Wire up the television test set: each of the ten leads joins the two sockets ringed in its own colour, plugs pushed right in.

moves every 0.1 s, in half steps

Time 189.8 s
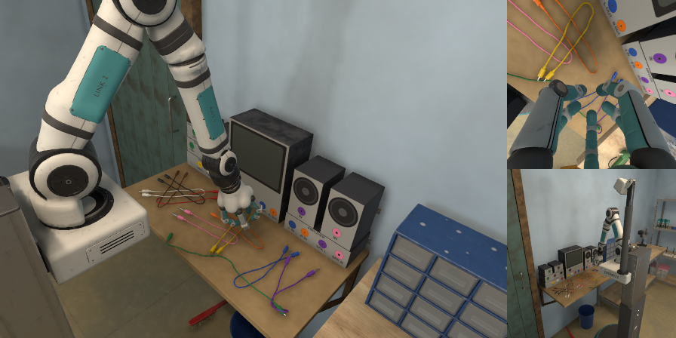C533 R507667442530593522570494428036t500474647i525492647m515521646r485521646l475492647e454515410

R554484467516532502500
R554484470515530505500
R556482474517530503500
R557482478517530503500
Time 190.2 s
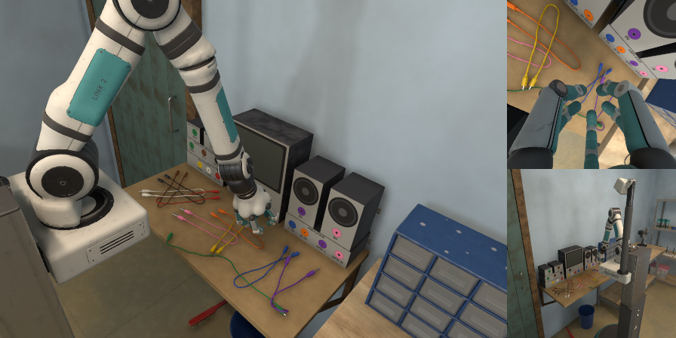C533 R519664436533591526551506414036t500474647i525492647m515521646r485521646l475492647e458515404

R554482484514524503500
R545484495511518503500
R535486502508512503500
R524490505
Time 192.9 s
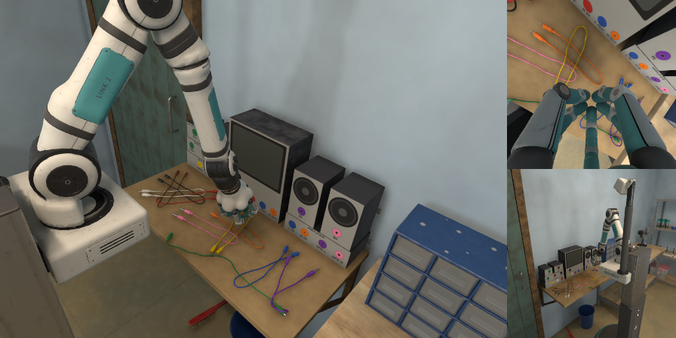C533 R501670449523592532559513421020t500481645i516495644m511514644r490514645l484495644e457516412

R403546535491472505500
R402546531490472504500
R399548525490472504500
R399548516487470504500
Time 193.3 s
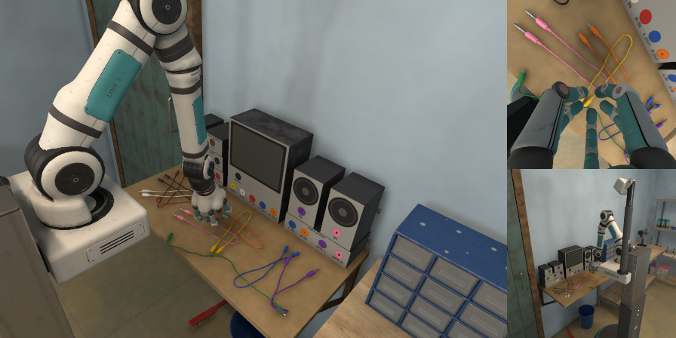C533 R479681457514595529575509434028t500478647i521493646m513518646r487518646l479493646e455521425

R401548507487468504500
R401546490486470505500
R407542476486474505500
R424534467486480505500
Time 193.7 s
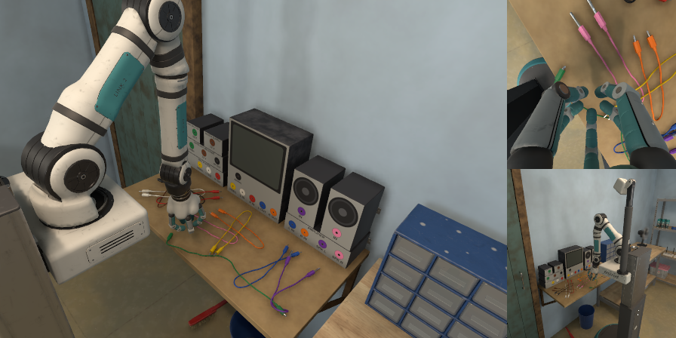C533 R457691455506598520587505451028t500478647i521493646m513518646r487518646l479493646e451528439

R444526465489486505500
R468514473493492504500
R486506486
R496500493
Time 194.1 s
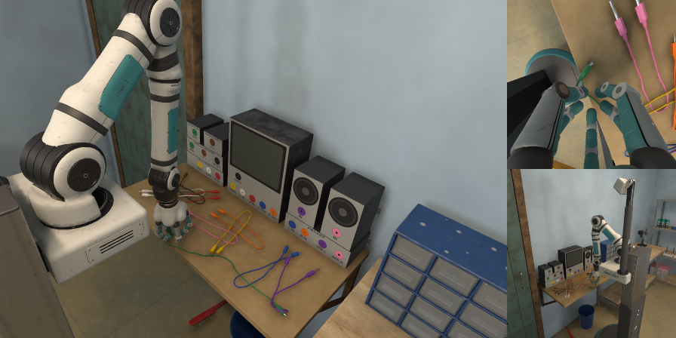C533 R448695450502599514590504457028t500478647i521493646m513518646r487518646l479493646e449531444

hold
R500498497500500500500
hold
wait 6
R501500496
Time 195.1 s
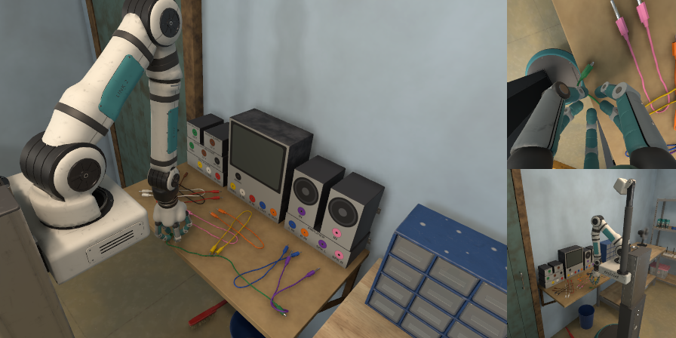C533 R448695450502599514590504457028t500478647i521493646m513518646r487518646l479493646e449531444

hold
hold
hold
R496500504
R488500511500502500500
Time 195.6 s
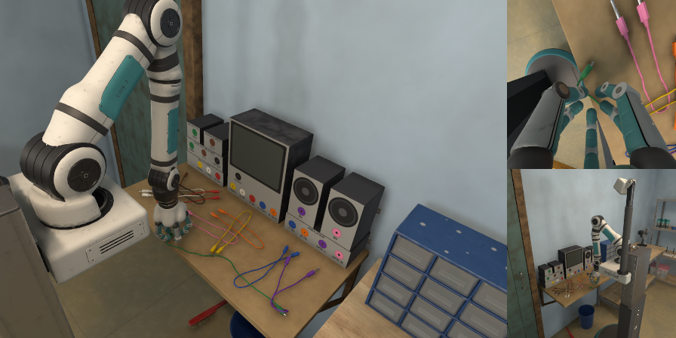C533 R448695450502599514590504457028t500478647i521493646m513518646r487518646l479493646e449532444

R486504517
R486508517500502500500
R486510517
R486512517500502500500
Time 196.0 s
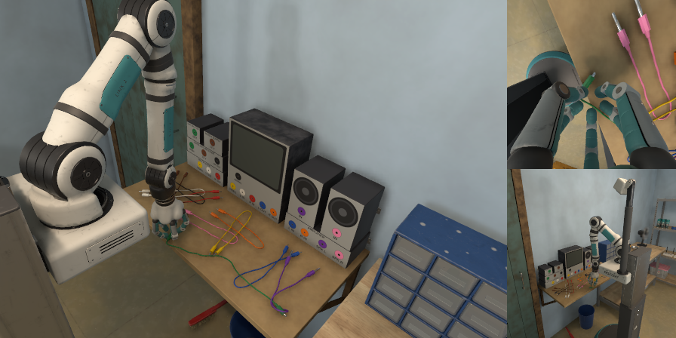C533 R445697455502599514590504456028t500478647i521493646m513518646r487518646l479493646e444533448

R488516514
R488518511
R493520507501502501500
R496522504
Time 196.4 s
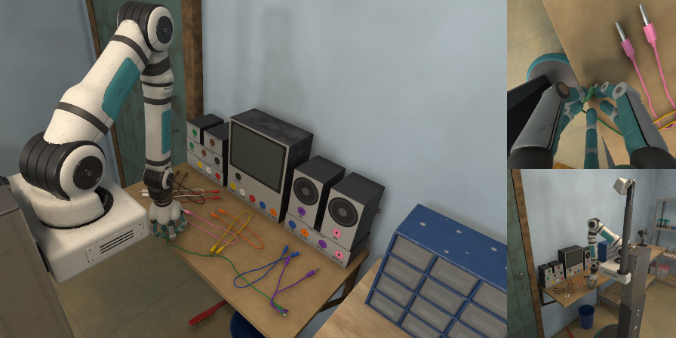C533 R442702458502599514589504455028t500478647i521493646m513518646r487518646l479493646e443538453

R499520499
R500518497
R501516499
R500512497
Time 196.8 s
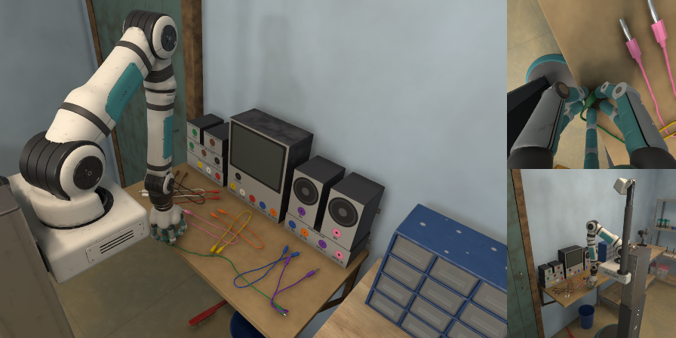C533 R442706458502599514589504454028t500478647i521493646m513518646r487518646l479493646e444542456

R499506496
hold
Ri499500500
Rt500502500i498500500m499499500r499499501l501500500
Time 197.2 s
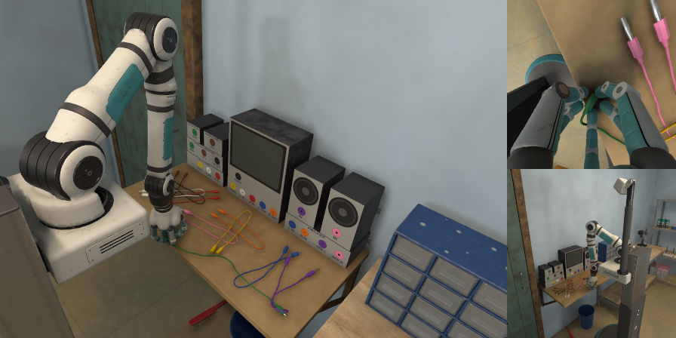C533 R442707458502599514589504454028t500478647i522493646m513518646r488518646l479493646e444543456

Rt500505500i495501500m497497500r501497501l504501500
Rt500505500
Rt500505500i495501500m497497500r502496500l505501500
Rt500505500i499500500m497496500r500498500l501500500
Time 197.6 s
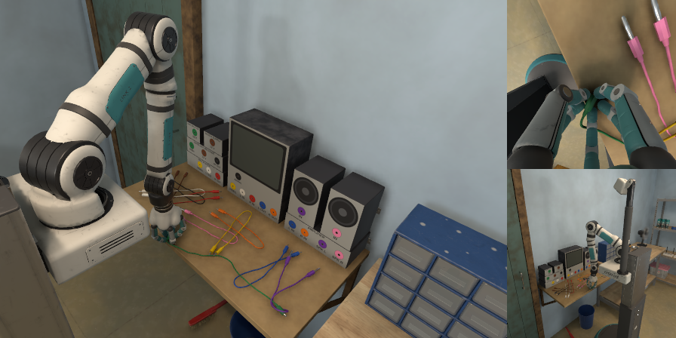C533 R442707458502599514589504454020t500483647i519494647m511515646r490516646l482494647e444543456

Rt500505500r499500500l499500500
Rt500505499m497496500
Rt500500499m497496500
Rm497496500
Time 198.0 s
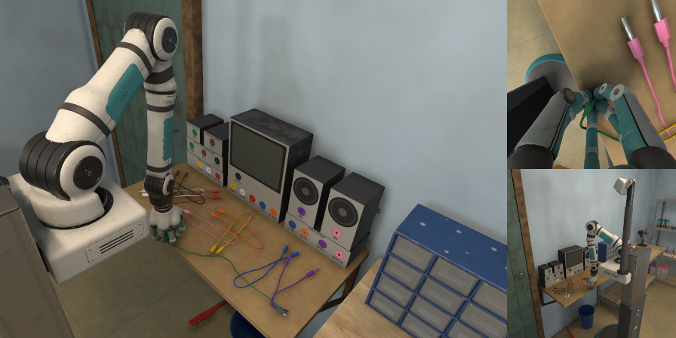C533 R442707458502599514589504455015t500487647i519494647m508511647r490516646l481494647e444543456

Rt500505498i493502497m497495497r502495498l506502497
Rt500514493i483506490m491487489r509486491l517506490
Rt500521487i474509482m485479480r515479483l526509482
R500500497t500522486i472509480m484477479r515478482l526509481
